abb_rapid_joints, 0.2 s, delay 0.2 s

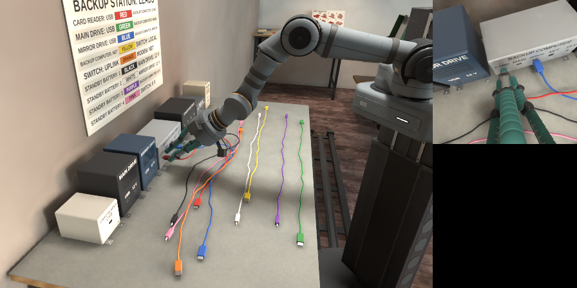R joints -48 85 73 80 12 -24 -28, 671 -277 52, 57 -48 -67, -29 -88 38, 20. Torso joints 831. Base. Camera 900 618 552, -35 -82 -45, -92 39 1
MoveAbsJ [-48.4,85.3,72.6,80.0,12.2,-23.9,-28.3], vmax, fine, tool0;
g_MoveTo 20.1;
Set_torso [830.6];
Set_base [0.0,0.0,0.0];

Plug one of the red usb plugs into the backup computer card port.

MoveAbsJ [-45.6,82.5,73.7,77.1,12.3,-22.0,-29.4], vmax, fine, tool0;
g_MoveTo 10.9;
Set_base [0.1,0.1,0.0];
